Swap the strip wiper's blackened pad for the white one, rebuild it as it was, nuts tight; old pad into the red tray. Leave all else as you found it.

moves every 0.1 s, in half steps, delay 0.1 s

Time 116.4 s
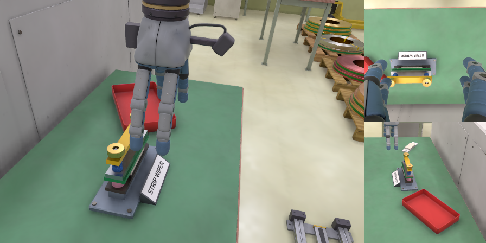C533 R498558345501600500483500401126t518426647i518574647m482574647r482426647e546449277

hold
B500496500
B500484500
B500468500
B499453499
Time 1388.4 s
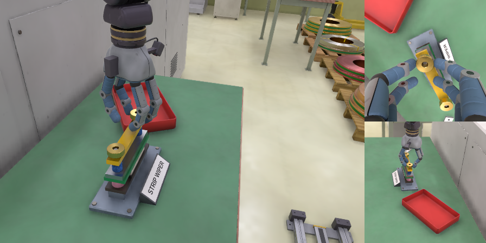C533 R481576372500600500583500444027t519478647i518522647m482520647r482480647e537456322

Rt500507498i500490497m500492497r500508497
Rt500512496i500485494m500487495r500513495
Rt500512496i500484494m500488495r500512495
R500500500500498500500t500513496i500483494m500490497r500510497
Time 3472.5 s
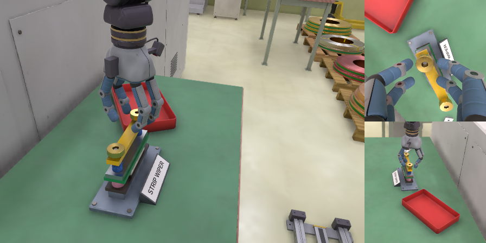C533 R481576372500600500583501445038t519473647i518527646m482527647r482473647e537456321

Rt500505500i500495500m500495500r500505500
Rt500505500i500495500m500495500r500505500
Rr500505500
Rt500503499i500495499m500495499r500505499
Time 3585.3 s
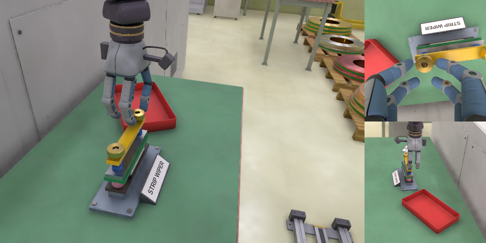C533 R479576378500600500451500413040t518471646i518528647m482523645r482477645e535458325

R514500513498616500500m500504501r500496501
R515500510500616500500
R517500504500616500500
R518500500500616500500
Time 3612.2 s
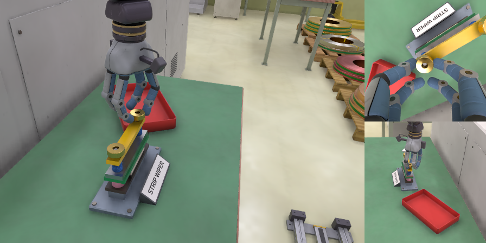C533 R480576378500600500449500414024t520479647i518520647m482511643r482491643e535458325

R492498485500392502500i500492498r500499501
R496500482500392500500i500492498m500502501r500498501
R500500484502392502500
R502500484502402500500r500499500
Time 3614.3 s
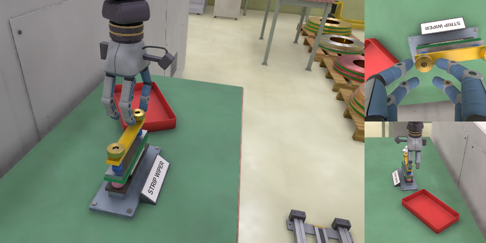C533 R479576377500600500461500408040t519471647i518527647m482523646r482478646e535458325

R513500511500616498500m500503500
R515500508500614500500
R517500504500614500500r500499500
R516500502498614500500
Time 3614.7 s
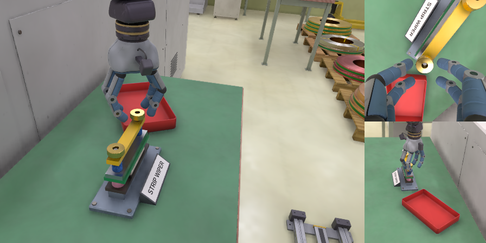C533 R482576380500600500403500474040t519472647i518528647m482528646r482473647e537458326

R516500498498616500500
R518500496500616500500
R515500492500616500500
R513500488498614500500
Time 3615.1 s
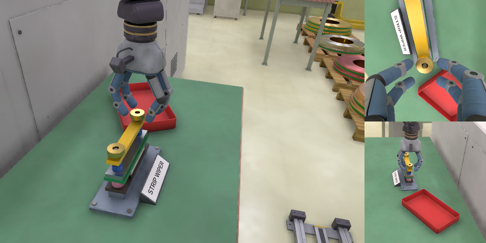C533 R485576380500600500410500543040t519472647i518528647m482528646r482472647e538457325

R511500487498614500500
R508500485498614498500
R504500483500614498500
R500500482500616500500
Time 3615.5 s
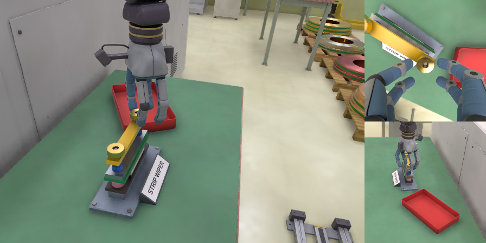C533 R488576377500600500478500598040t519472647i518528647m482528646r482472647e540455323

R498500482500616500500
R494500485498616500500
R490500485498614500500
R488500487498614500500
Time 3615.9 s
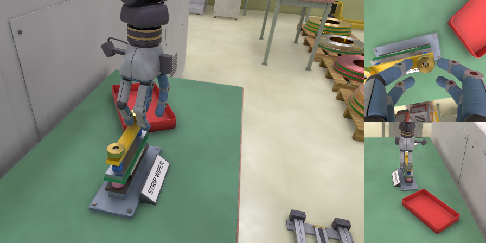C533 R487576373500600500555500583040t519472647i518528647m482528646r482472647e540455321

R487500489500614500500
R485502494500616500500
R483500496500616500500
R482500500498616500500
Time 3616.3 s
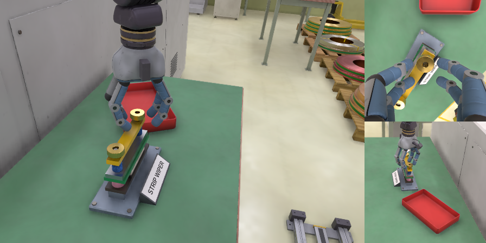C533 R484576371500600500598500518040t519472647i518528647m482528646r482472647e539455321

R482500502498614500500
R486502504498590500500
R492500501500548500500
R498500500
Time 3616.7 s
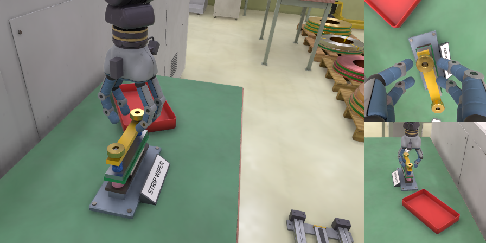C533 R481576372500600500589500455040t519472647i518528647m482528646r482472647e537456321

hold
hold
Rt500504500i500496500m500497500r500503500
Rt500505500i500495500m500494500r500505500
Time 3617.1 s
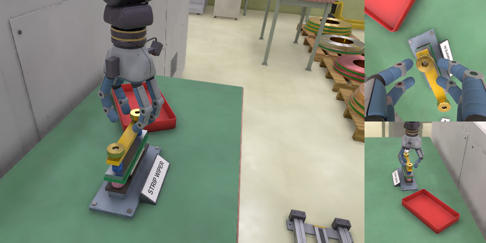C533 R481576372500600500586501449039t519473647i518528647m482528646r482472647e537456321

Rt500505500i500495500m500491500
Rt500505500i500495500m500496500r500505500
Rt500505500i500495500m500496500r500505500
Ri500495500m500497500r500505500
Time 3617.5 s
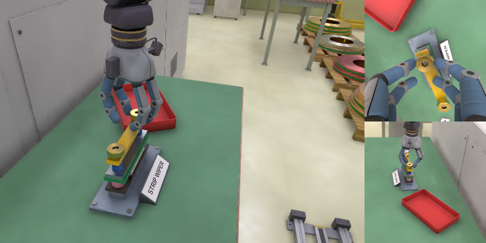C533 R481576372500600500586501449027t519479647i518522647m482521646r482478647e537456321

Rt500503499i500495498m500496499r500504499
Rt500507497i500489496m500491497r500508497
Rt500511495i500483493m500486494r500513494
Rr500512495
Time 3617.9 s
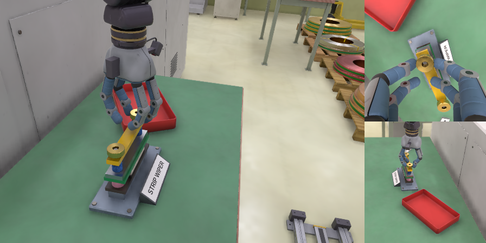C533 R481576372500600500586501449025t519480646i518520646m482512644r482487644e537456321

R502500500500496500500t500513496i500483494m500491497r500509497
R502498500500486500500
R504498498500470500500
R508498497500450500500
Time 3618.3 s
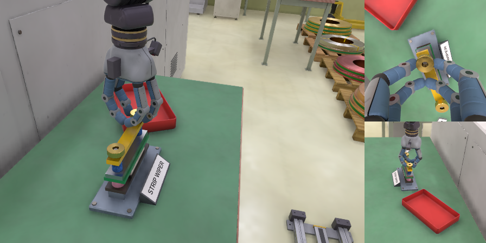C533 R481576372500600500591500458024t519481646i518520646m482506642r482493642e537456321

R512498499500426500500t499510496i500485495m500499500r500501500
R516500498502402500500t499509497i500487496m500501501r500499501
R516500500502388500500t499508497i500488496m500502501r500498501
R518500500502382500500i500489497m500503501r500497501
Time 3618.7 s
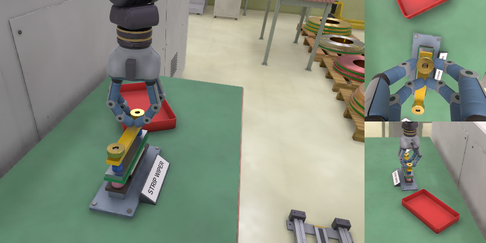C533 R484576371500600500598500519024t519480647i518520646m482507643r482492643e539455321

R515500508500382500500t499507498i500490497m500503501r500496501
R514498513500382500500t499507498i500490497m500503501
R510500515500382500500i500488496m500501500r500499500
R508500515502382502500t499508498m500499500r500501500
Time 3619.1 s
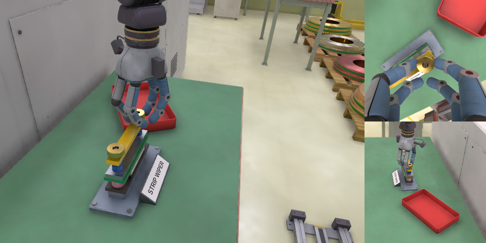C533 R487576373500600500553500585025t519480647i518521647m482510643r482488644e540455322

R506500515502382500500t500508497i500487496
R502500518502382500500
R498500518500382500500i500488497
R498500516500382500500t499507497i500490497m500501500r500499500
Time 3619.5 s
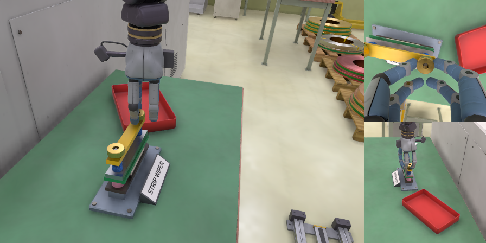C533 R487576377500600500484500599024t519480647i518521646m482509643r482490644e540455323

R492500515502382500500t499507498
R489500513502382500500t499506498m500502500
R485500510500382500500i501490497
R483500508500382500500t499508498i501488497m500499500r500501500
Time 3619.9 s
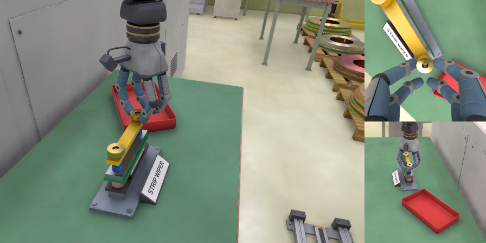C533 R485576379500600500412500547024t519480647i518520646m482510643r482489644e538457325

R485500506502382500500t499510497i501486496m500496499r500504499
R482500500502382500500t499511496i501485495m500495498r500505498
R482498498502382502500t499510496i501487495m500497499r500503499
R482500498500382502500t499508497i501490497m500502501r500498501
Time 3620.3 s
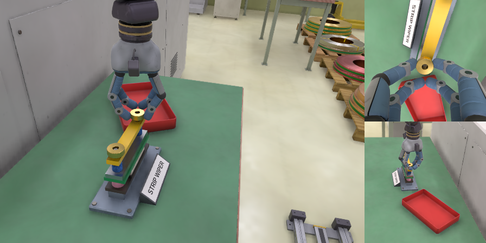C533 R482576380500600500405500468024t519480647i518520647m482507642r482492642e536458326

R485500492500382500500t499507498i501492498m500504502r500496502
R485500490502382500500t499506498i501493498m500505502r500495502
R490498483502382500500i501492498
R490498485500384502500i501493498
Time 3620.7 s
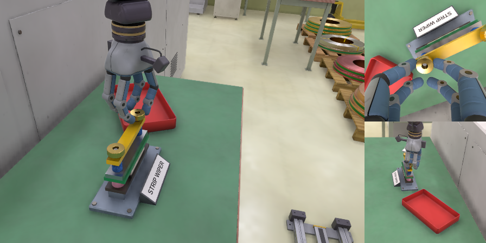C533 R479576378500600500459500409025t519479647i518520647m482511644r482488644e535458325

R496500482500384502500i501493498
R500500482500382502500t500508497i501491497m500499499r500501499
R502500482502394500500t500509497i501489496m500497499r500503499
R505500487502416500500t500510497i501488496m500495498r500504498
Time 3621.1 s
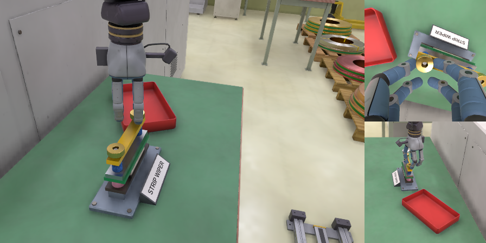C533 R479576374500600500536500407025t519479647i518520647m482511644r482488644e536457323

R503500492500446500500t499512496i501485495m500494498r500506498
R504500496500474500500i501485495
Rt499511496i501486495m500498499r500502499
Rt499510497i501488496m500501500r500499500
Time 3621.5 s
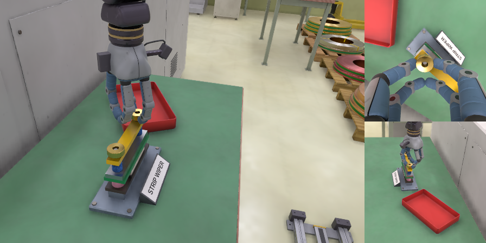C533 R480576373500600500558500419024t519480647i518519646m482506642r482492642e536457322

R500500500t499509497i501490497m500503501r500497501
R500500500500504500500t500504499i501495499m500501501r500499501
R498500500500508500500t500501500i500499500m500499500r500501500
R498500502500520500500t500499500i500501500m500499500
R496500504498534500500m500500499r500500499
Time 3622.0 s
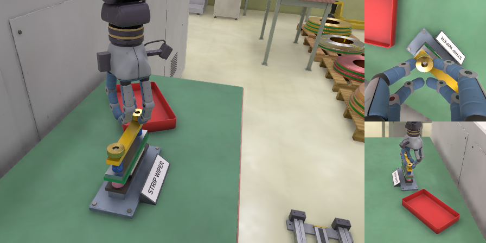C533 R479576373500600500555500416026t519478647i518520647m482508643r482491643e536457322

R497500508498558500500t500499500i500501500m500501500
R497500512500584500500m500502500r500498500
R500500516500602500500t500496500i500505500m500506501r500494501
R500500516498608500500t500492499i500507500m500515503r500485503
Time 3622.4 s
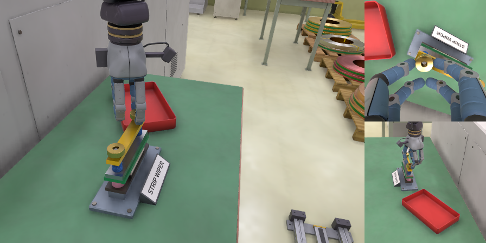C533 R479576375500600500511500401029t519477647i518522647m482508643r482491642e535458324

R504500516498608500500m500516503r500485503
R506502515498608498500t500497500m500514503r500487503
R510502515500608498500t500501500
R512502513500608500500m500505501r500496501
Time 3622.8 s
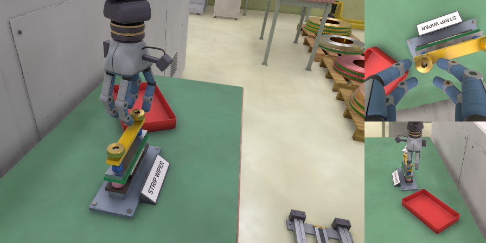C533 R480576378500600500440500420042t519470647i518528647m482524646r482475646e535459325

R513498509500608500500
R515500506498608500500
R516500502498608500500r500499500
R518500500500608500500
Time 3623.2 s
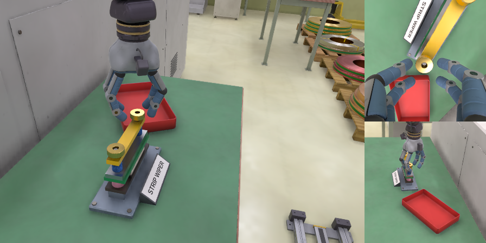C533 R482576380500600500401500483041t519471647i518528647m482528647r482473646e537458326

R516500498500608500500
R516500496498608500500
R513500492498610500500
R513500488498610498500
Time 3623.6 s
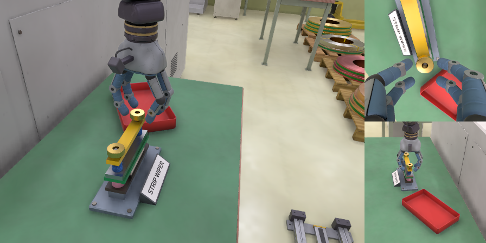C533 R486576379500600500417500556041t519471647i518528647m482528647r482472646e539457325

R507500489500586498500
R503500494500544500500
hold
hold
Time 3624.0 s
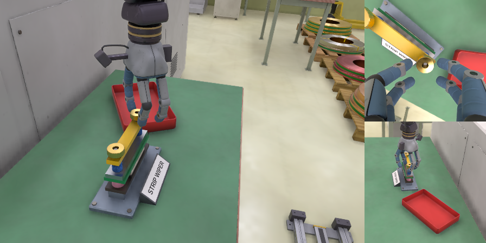C533 R487576378500600500452500588041t519471647i518528647m482528647r482472646e540456324

R500500500500500500500
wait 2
Rt499504500i500496499m500497500r500503500
Rt499507500i500494499m500495500r500505500
Ri500494500
Rt500505500i500495500m500495500r500505500
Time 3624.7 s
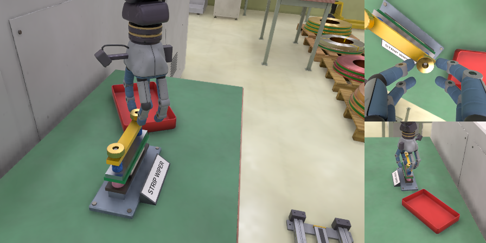C533 R487576378500600500453500588031t518477647i518524646m482524647r482476646e540456324

Rt500505500i500496500m500495500r500505500
Ri500495500m500495500
Rt500503499i500496499m500497499r500503499
Rt500507497i500490496m500492497r500508497
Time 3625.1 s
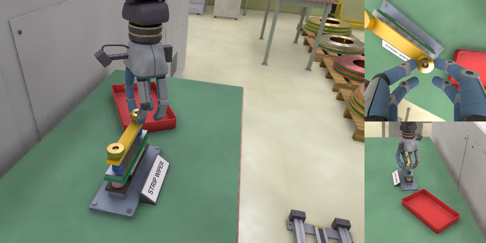C533 R487576378500600500453500588026t518479647i518522647m482519646r482481646e540456324

Rt500511496i500484494m500487495r500513495
Rt500511496i500483494m500487495r500512495
R500500502500494500500t500513496i500482494m500490497r500510497
R500500502500486500500r500505499
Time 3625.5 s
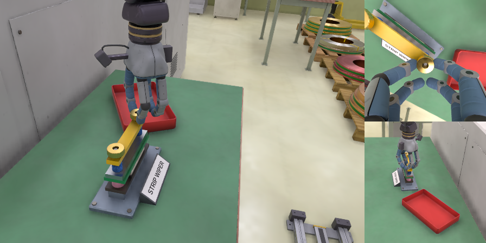C533 R487576378500600500452500588024t518480646i518520646m482507642r482493641e540456324

R498500504500470500500
R495500507500450500500t500511496i500484495m500499500r500501500
R491500509500426500500t500509497i500487496m500502501r500498501
R489500509502406500500t500507497i500489497m500504501r500496501
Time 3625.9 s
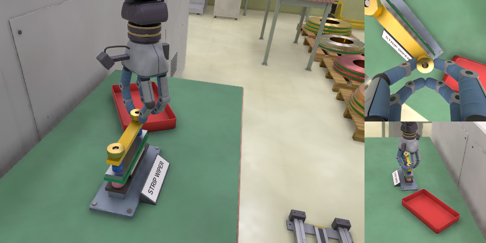C533 R486576379500600500426500567024t519481647i518521646m482507643r482493642e539457325

R487500508502394500500t499506498i500491498m500505502r500495502
R485498508502390500500t499505499i500493498m500506502r500495502
R482500504500388500500m500504501
R482500500500388502500t499506498
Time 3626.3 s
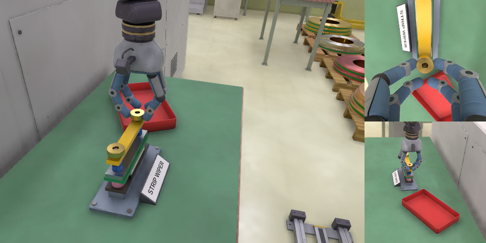C533 R483576380500600500400500499025t519479647i518520647m482513645r482487644e537458326

R484500498500388502500i501492498
R485500492502388500500t499507498i501492498m500499500
R485500490502388500500t499509497i501490497m500497499r500502499
R486500487502388500500t500510496i501488496m500495498r500504498
